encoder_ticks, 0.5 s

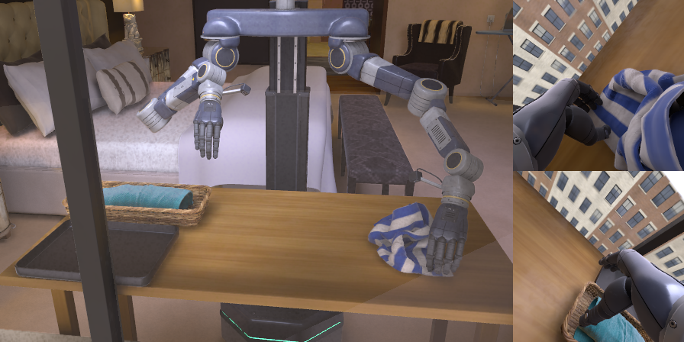R joints 61 52 -82 131 28 -87 41, 433 -158 193, 18 0 -98, 97 18 18, 96, tips 15 -12 123, 21 105 124, 4 106 126, -13 106 122, -28 104 103. L joints 46 72 -98 32 118 -42 -53, 648 417 15, 2 -1 -100, -93 37 -2, 39, tips 15 -20 124, 21 -74 125, 4 -74 125, -13 -74 121, -27 -76 109. Torso joints 570. Base. Camera 1648 150 617, -92 -14 -36, -15 99 -1
2744,2635,1116,3543,2365,1063,2510,96,15,-12,123,21,105,124,4,106,126,-13,106,122,-28,104,103,2577,2865,936,2409,3396,1569,1445,39,15,-20,124,21,-74,125,4,-74,125,-13,-74,121,-27,-76,109,570,0,0,2048

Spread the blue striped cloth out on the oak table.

2742,2636,1118,3541,2366,1063,2510,96,15,-12,124,21,105,124,4,106,126,-13,106,122,-27,104,102,2575,2861,937,2403,3397,1569,1440,30,15,-24,124,21,-70,125,4,-69,125,-13,-69,121,-27,-70,109,570,0,0,2048
